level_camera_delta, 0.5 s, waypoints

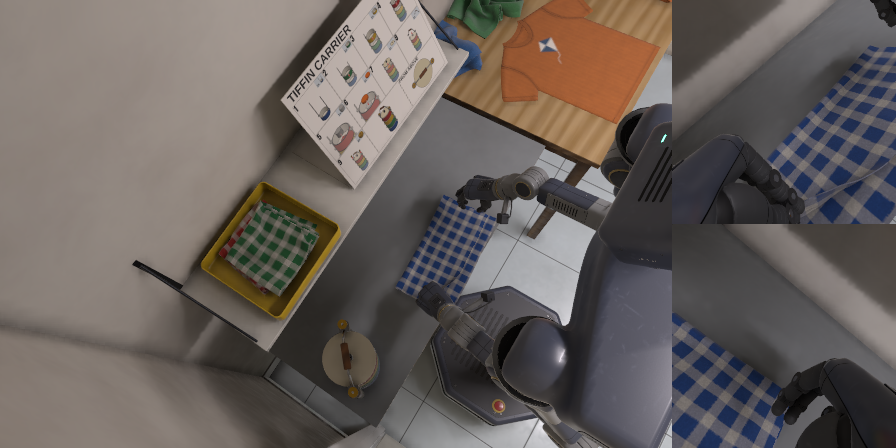R 217 1400 547, -4 100 -6, -90 -1 45, 29, tips 15 25 124, 24 69 126, 6 69 125, -10 40 66, -21 39 60. L 98 1427 289, 3 99 13, 63 8 -78, 0, tips 14 -42 126, 24 -45 124, 7 -49 127, -10 -43 56, -22 -42 51. Base. Camera 1484, -12 93 34, 99 13 0

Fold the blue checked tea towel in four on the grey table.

R500500500500500500501t500500500i500500500m500500500l500500500 L490478512509506498500t502481493i498506498m498509495r500500500l500500500 B500500500
